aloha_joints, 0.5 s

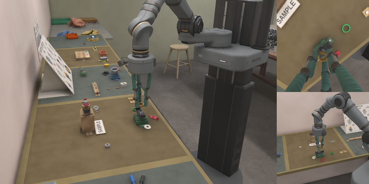R joints 27 -41 43 92 -14 52 -153, 599 28 92, 0 0 -100, -45 -90 0, 27. Torso joints 817. Base. Camera 1226 772 562, -58 -71 -40, -77 64 0
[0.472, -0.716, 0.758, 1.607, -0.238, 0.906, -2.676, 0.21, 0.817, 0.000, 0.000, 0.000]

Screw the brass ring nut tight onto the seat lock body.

[0.472, -0.715, 0.769, 1.604, -0.236, 0.898, -2.672, 0.16, 0.817, 0.000, 0.000, 0.000]
